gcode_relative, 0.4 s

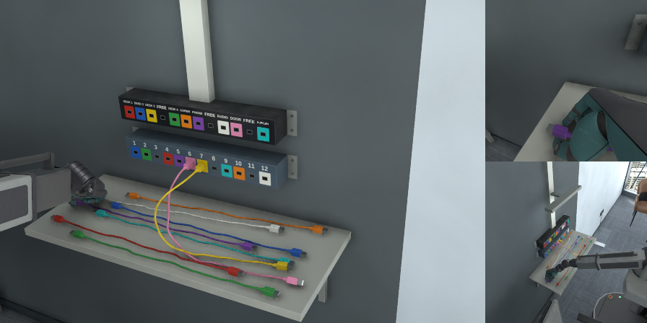R 700 305 14, -3 59 -81, 100 4 -1, 9, tips 16 28 122, 15 68 123, 6 36 86, -9 31 78, -18 32 71. Base. Camera -254 -810 820, 76 45 -46, 49 -87 -5

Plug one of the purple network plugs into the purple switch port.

G91 G1 X0.0 Y0.0 Z0.0 A0.0 B0.0 C0.0 S0.0
M100 (thumb) 0.5 6.6 -0.2
M100 (index) 1.1 -5.9 -1.1
